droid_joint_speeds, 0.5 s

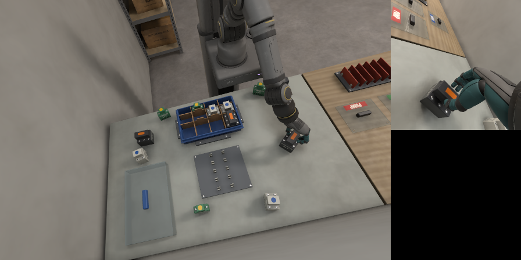R joints 2 29 7 108 55 19 -82, 527 107 79, 0 0 -100, 80 61 0, 30, tips 13 18 105, 18 61 106, 3 61 106. Torso joints 535. Base. Camera 781 -211 773, -48 -5 -87, 19 97 -17

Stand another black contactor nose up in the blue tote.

[0.01, 0.02, 0.02, 0.00, 0.03, -0.02, -0.03, 0.89, 0.002, 0.026, -0.005, -0.002, -0.020, -0.005, 0.002, -0.013, -0.003, 0.000, 0.000, 0.000, 0.000]
